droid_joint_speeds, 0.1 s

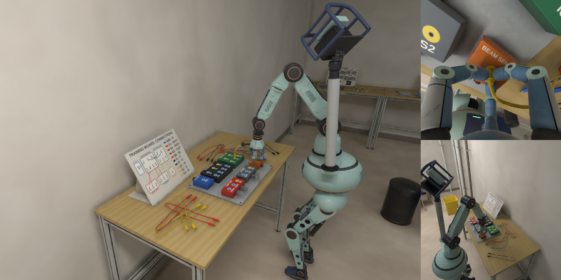R joints -23 26 125 -8 23 114, 346 157 879, 0 0 -100, 12 -99 0, 8, tips 0 -11 131, 10 6 131, -11 6 131. Torso joints 290. Base. Camera -194 1598 1661, 48 -78 -39, -85 -52 0

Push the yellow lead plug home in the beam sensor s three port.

[0.00, -0.03, 0.00, 0.01, 0.02, -0.01, 1.00, 0.000, 0.000, 0.000, 0.000, 0.000, 0.000, 0.000, 0.000, 0.000, 0.001, 0.000, 0.000, 0.00]
